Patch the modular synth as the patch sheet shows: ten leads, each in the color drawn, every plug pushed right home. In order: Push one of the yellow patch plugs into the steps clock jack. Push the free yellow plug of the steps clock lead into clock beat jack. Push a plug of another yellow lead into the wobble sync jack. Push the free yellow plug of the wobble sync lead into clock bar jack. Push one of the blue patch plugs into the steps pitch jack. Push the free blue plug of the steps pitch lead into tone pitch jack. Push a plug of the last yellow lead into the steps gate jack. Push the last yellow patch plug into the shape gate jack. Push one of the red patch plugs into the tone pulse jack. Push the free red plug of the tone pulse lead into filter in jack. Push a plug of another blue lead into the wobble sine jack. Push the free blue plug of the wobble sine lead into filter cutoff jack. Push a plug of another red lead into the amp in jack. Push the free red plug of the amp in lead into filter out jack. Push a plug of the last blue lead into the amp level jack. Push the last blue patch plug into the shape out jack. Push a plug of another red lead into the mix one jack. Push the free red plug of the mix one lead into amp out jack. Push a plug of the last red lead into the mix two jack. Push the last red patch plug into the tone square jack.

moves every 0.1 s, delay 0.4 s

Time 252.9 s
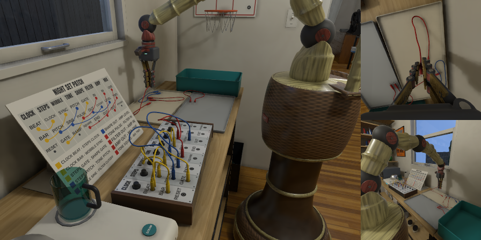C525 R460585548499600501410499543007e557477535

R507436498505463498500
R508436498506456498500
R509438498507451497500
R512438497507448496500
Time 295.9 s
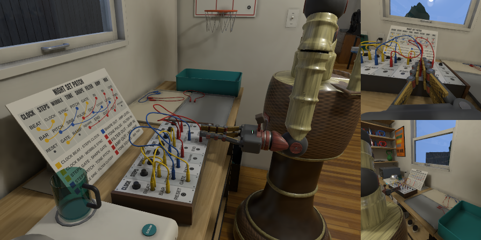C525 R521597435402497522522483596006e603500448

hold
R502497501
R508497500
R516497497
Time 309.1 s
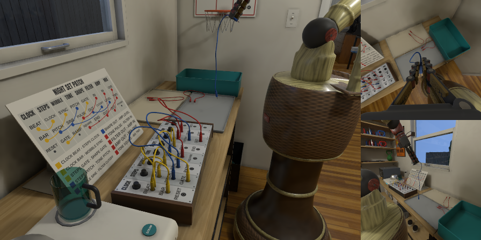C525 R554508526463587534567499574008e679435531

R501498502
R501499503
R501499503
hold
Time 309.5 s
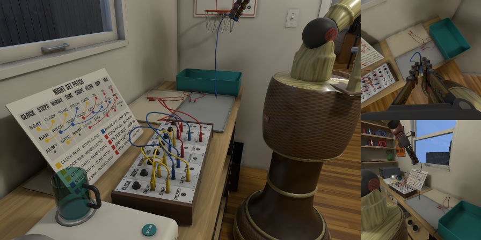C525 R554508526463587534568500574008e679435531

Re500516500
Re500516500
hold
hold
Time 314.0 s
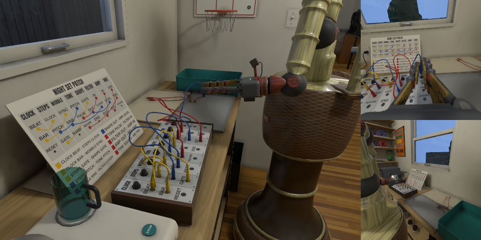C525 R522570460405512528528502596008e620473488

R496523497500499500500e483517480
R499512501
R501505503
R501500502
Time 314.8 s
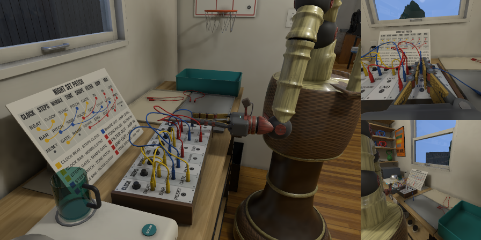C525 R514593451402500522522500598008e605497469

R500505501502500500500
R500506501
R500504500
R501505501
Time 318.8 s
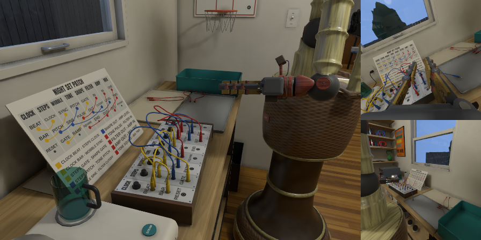C525 R538559450416519551553544572024e622463476

R497494531470535516500
R497498531473536517500
R498500531474537518500
R498502531476538519500
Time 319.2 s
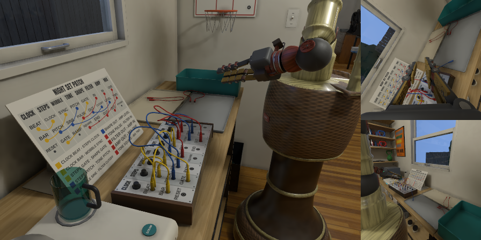C525 R537552460440539570564576513024e619458483

R497501531477539519500
R498502532479540519500
R497501531481541520500
R497503531482542520500
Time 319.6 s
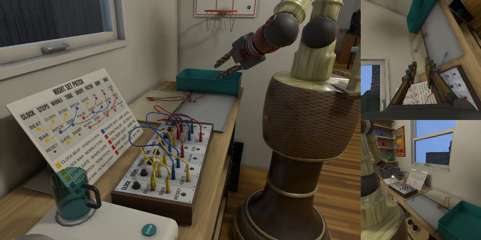C525 R536552472467557575535581454024e615457490

R497505530483542519500
R497508528485543519500
R498512526487544519500
R498517522488545518500
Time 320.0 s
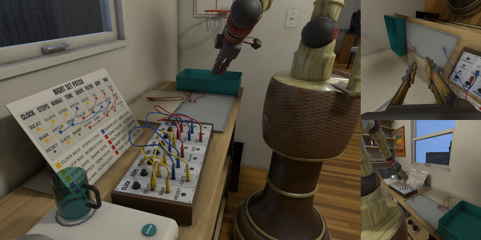C525 R534553483488571569486568428024e613455496

R499522518488545517500e497507515
R499526512489545517500
R501528508490546516500
R501528504491547516500e498502509
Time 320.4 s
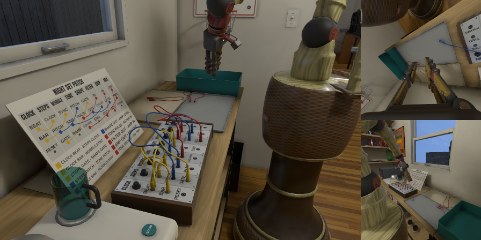C525 R532557494506585553429541443024e612455504

R501529502491548515500e500502509
R500529500491548514500
R501531500491548513500
R500535500491548512500
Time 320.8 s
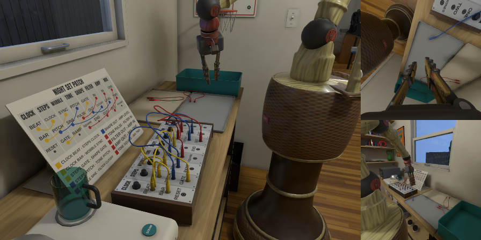C525 R531570499513595529401512505024e611457511

R501540500492545511500
R501541501494532508500
R501536501497517505500
R501526501499507502500
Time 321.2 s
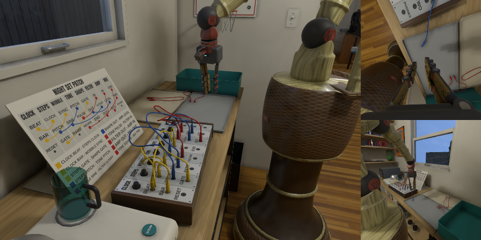C525 R531581499509599511420500560024e612459514

R501515500
hold
R502501501
hold
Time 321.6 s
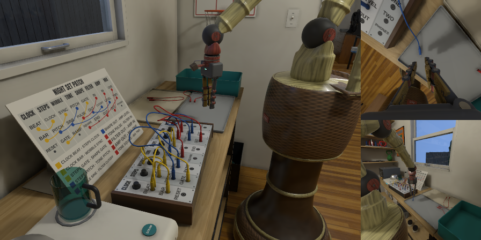C525 R531599499501600500457500590024e610465515

Re478477496
R501498501
hold
hold
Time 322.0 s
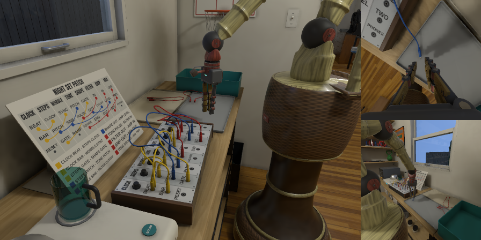C525 R531602499500600500458500591024e610465515

R494505497497496505500e496501500
R486513492495493510500
R483524490494492512500
R484530490494492511500
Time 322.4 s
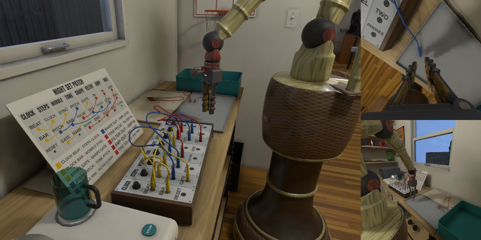C525 R531602499500600500458500591024e608464515

R490524494496495508500
R496514498498498504500
hold
hold
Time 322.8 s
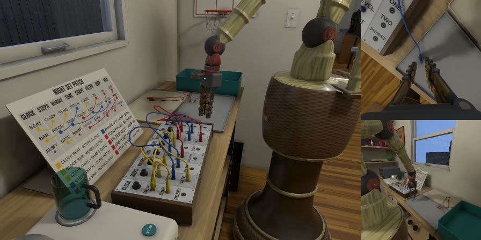C525 R526607496490599494451500587024e607466515

R501499501
R500499501500500500476
hold
hold
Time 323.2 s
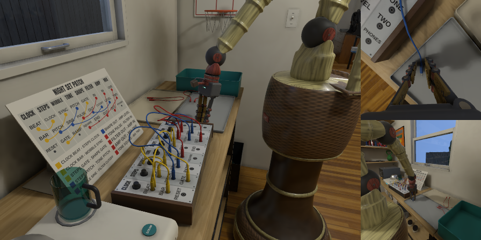C525 R523615494484598490447500585024e605470514

hold
hold
hold
hold
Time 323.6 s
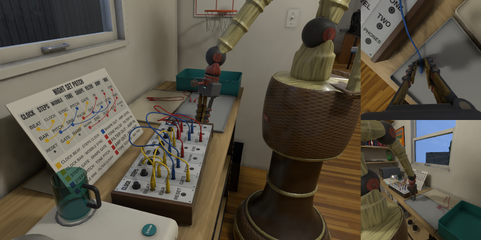C525 R523615494484598490447500585024e604470514

hold
hold
hold
hold
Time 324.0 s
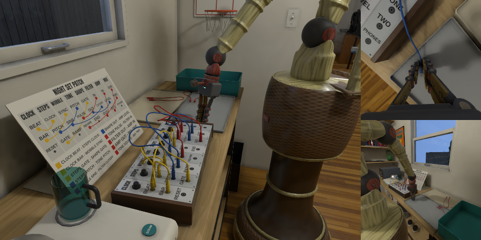C525 R523615494484598490447500585009e604470514

hold
R502491500
R503481499500499500500
R505463496501494499500
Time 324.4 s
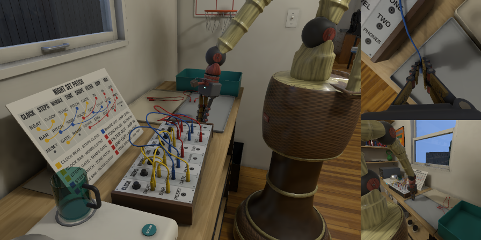C525 R523615494484598490447500585008e604470514

R508451494504487498500
R509453493509473495500
R510466494513459492500
R510478494515452489500
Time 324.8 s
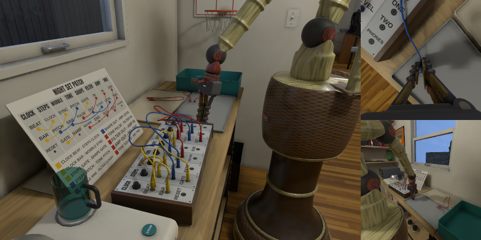C525 R524612494484598490447500585008e606468515

R510483494515451489500
R512485494515451488500
R515486493515451488500
R516488492514452487500
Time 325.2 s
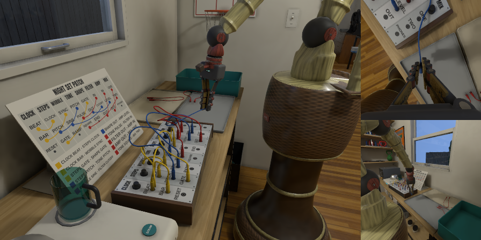C525 R527595491491600497421495561008e611460513

R516490492514453486500
R515492492515453485500
R515493491516453485500
R516494490516454484500
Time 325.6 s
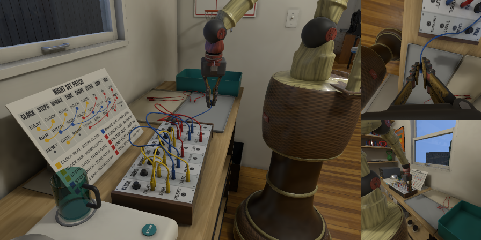C525 R532589488503598517400504495008e608457508

R516495489516455484500
R514496488517456483500
R511496487519457483500
R508497485520458482500
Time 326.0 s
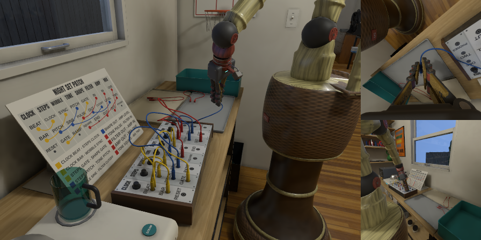C525 R538586484502591541428529438007e606457499

R506498483521458482500
R504499483523459482500
R502499482524460483500
R499500482525461483500
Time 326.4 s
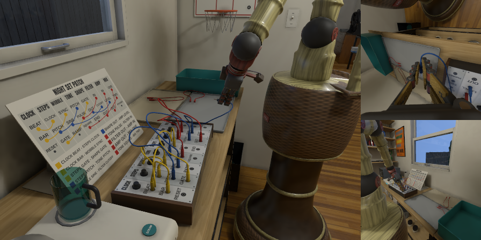C525 R544584478487577562494562422007e607459486

R497500482526462484500
R495500483528463485500
R494501483530463486500
R493501483532464488500
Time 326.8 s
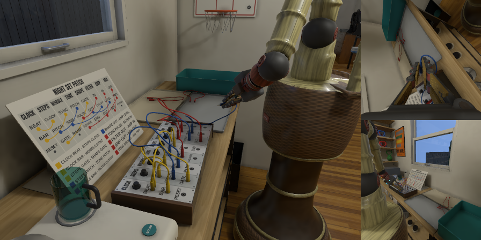C525 R545584471468562572543577453008e609462477

R493502483533465489500
R492502483534467491500
R492502483534468493500
R491502482535469496500
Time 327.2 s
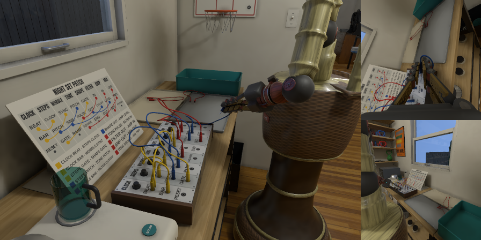C525 R543585463441543568569571515008e612468467

R490502479535470498500
R486505468530475500500
R481507456522482501500
R474510447512490501500
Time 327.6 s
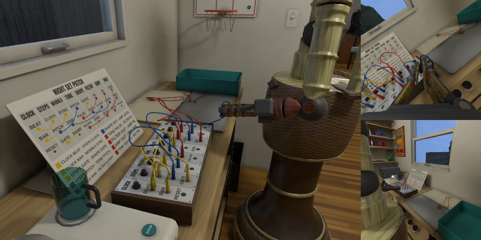C525 R539586455416522550555540574008e614474459

R468510447
R458508460
R451504478
R456501495
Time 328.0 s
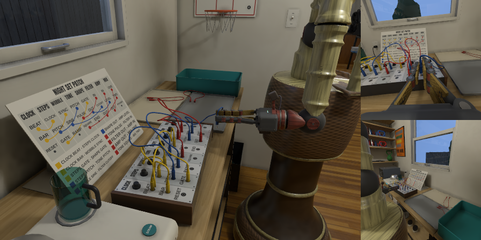C525 R534589442403507524525502597008e612484453

R468498503
R481497504
R490497503
R496498502
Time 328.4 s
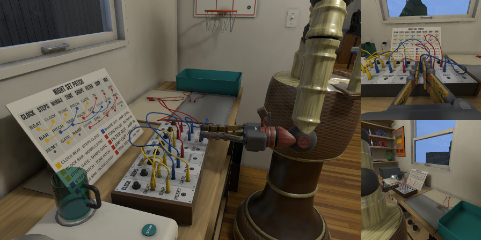C525 R515593423403505522522498598008e601494447

hold
hold
hold
hold
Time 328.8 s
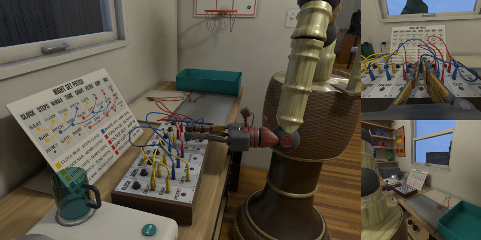C525 R508593424402506521521498598008e598494448

R501502502500500499500
R501505502500501498500
R501505501
R501504501
R501504501
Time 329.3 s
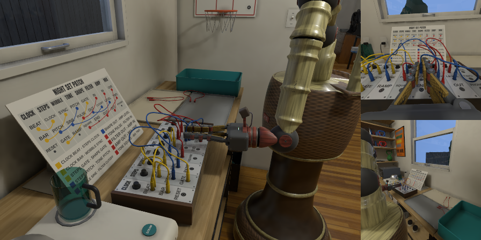C525 R508594424402506521521498598008e598494449

R501505502
R501505501
R501506501
R501507501
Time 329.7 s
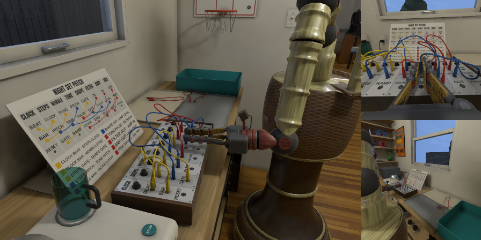C525 R507596424403507522522498598008e598496448

R501508501
R501509501
R501511501
hold
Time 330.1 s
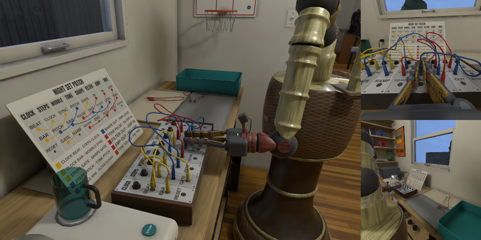C525 R507598424403507522522498598008e597498447

hold
R501507502499499497500
hold
R501503502
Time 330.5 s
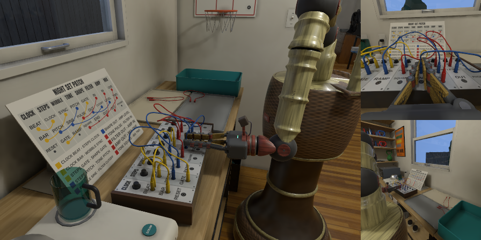C525 R508600424403505522522498597008e597501446

R501500502500500497510
R501499502500500498509
hold
hold
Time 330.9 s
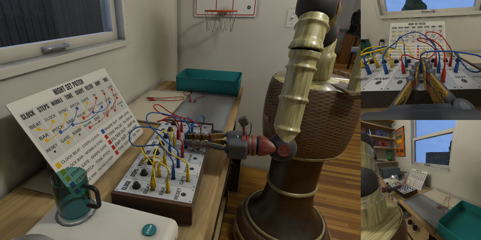C525 R508600424403505522522498598008e597501446

hold
hold
R503497501
R508497499
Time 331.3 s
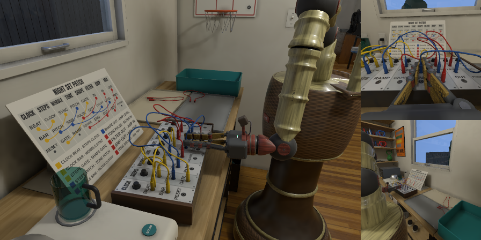C525 R507600424403507522522497598014e597500447

R516497497
R532496493
R545492491499500500507
R546477494
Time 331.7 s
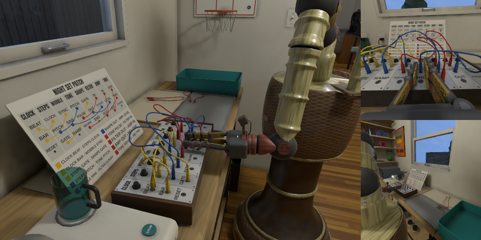C525 R509600424403507522522498598017e598499447

R535459500500500500500
R518443508
R504436514500501500500
R497432515498503501500
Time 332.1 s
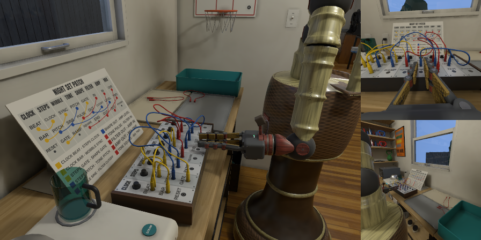C525 R522598421403508521521498598017e604497444

R496431516496506501500
R495433520492510502500
R492438527488514502500
R486451540484518503500
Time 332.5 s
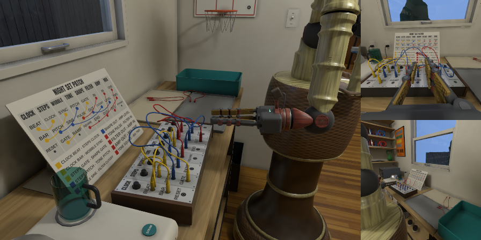C525 R528573425403508522522499598024e613473454

R479466553482522503500
R475483561480523503500
R473493563480523504500
R473499565480523504500
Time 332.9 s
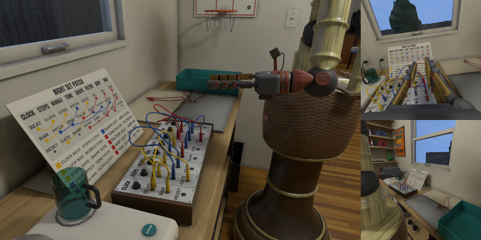C525 R524549436408511536538515591024e615456466

R473499565480523504500
R474499564479523503500
R474500564479523503500
R474500564479523503500
